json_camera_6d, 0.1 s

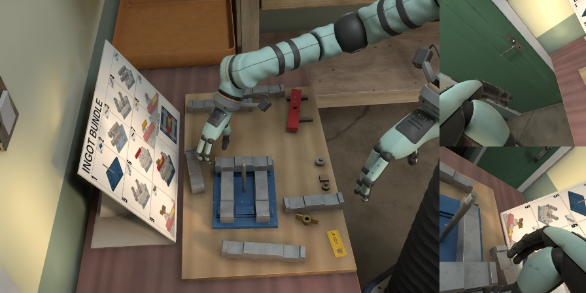R -9 14 1168, 3 69 73, -69 54 -48, 42, tips 13 12 104, 17 66 105, 4 67 105. L 239 40 705, 6 67 74, 84 -43 33, 81, tips 13 10 103, 18 -89 104, 3 -90 105. Base. Camera 962, -5 -67 -74
{"right": {"position": [-0.009, 0.014, 1.168], "rotation": [0.724, 0.488, -0.488, -0.690, 0.539, -0.484], "gripper": 0.042, "thumb": [0.013, 0.012, 0.104], "index": [0.017, 0.066, 0.105], "middle": [0.004, 0.067, 0.105]}, "left": {"position": [0.239, 0.040, 0.705], "rotation": [-0.538, -0.600, 0.592, 0.841, -0.430, 0.328], "gripper": 0.081, "thumb": [0.013, 0.010, 0.103], "index": [0.018, -0.089, 0.104], "middle": [0.003, -0.090, 0.105]}, "base": [0.000, 0.000, 0.000]}

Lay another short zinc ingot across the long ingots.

{"right": {"position": [-0.022, 0.015, 1.170], "rotation": [0.607, 0.572, -0.551, -0.794, 0.457, -0.401], "gripper": 0.042, "thumb": [0.013, 0.012, 0.104], "index": [0.017, 0.067, 0.105], "middle": [0.004, 0.067, 0.105]}, "left": {"position": [0.239, 0.040, 0.705], "rotation": [-0.538, -0.601, 0.592, 0.841, -0.431, 0.327], "gripper": 0.081, "thumb": [0.013, 0.010, 0.103], "index": [0.018, -0.089, 0.104], "middle": [0.003, -0.090, 0.105]}, "base": [0.000, 0.000, 0.000]}
